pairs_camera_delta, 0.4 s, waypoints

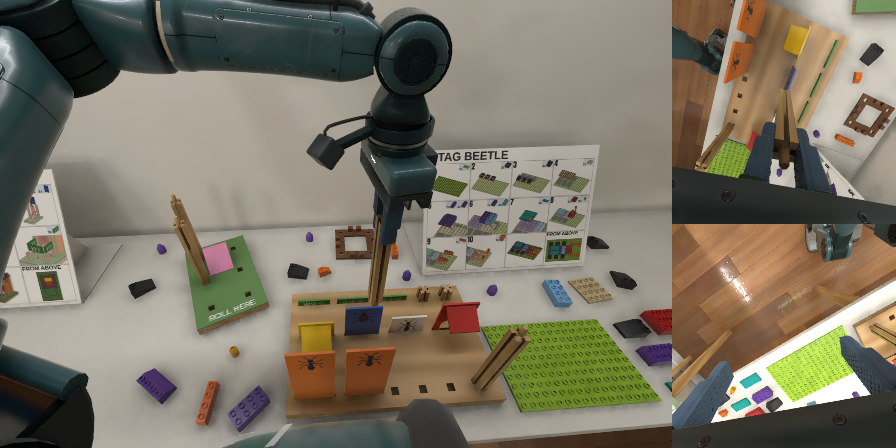R 439 197 233, 0 74 67, -96 -18 20, 110. L 66 6 397, 1 75 66, -21 -64 74, 19. Base. Camera 583, 0 -75 -66

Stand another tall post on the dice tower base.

R: position x=+0 y=+0 z=+0 rotation rx=+0.0 ry=+0.1 rz=+0.0 | L: position x=-128 y=-61 z=+67 rotation rx=-0.1 ry=-6.3 rz=-5.4 grip=-19
